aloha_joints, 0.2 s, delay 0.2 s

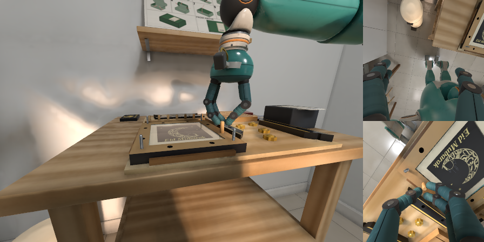R joints 85 84 -41 129 98 -95 32, 409 -240 864, 2 4 -100, 82 57 4, 4, tips 0 -11 145, 12 14 147, -12 7 145. L joints 149 83 -76 120 -50 104 -15, 359 192 1070, 0 0 -100, 0 -100 0, 126, tips 0 75 145, 12 -74 147, -12 -74 147. Torso joints 353. Base. Camera 178 -35 926, 91 -36 -22, -37 -93 0
[2.603, 1.452, -1.327, 2.094, -0.872, 1.807, -0.267, 1.00, 0.000, 0.075, 0.145, 0.012, -0.074, 0.147, -0.012, -0.074, 0.147, 1.490, 1.465, -0.722, 2.256, 1.707, -1.664, 0.564, 0.03, 0.000, -0.011, 0.145, 0.012, 0.014, 0.147, -0.012, 0.007, 0.145, 0.353, 0.000, 0.000, 0.000]

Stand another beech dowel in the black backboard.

[2.603, 1.452, -1.327, 2.093, -0.873, 1.807, -0.268, 1.00, 0.000, 0.075, 0.145, 0.012, -0.074, 0.147, -0.012, -0.074, 0.147, 1.565, 1.406, -0.726, 2.047, 1.702, -1.758, 0.427, 0.12, 0.000, -0.016, 0.145, 0.012, 0.016, 0.147, -0.012, 0.015, 0.146, 0.353, 0.000, 0.000, 0.000]
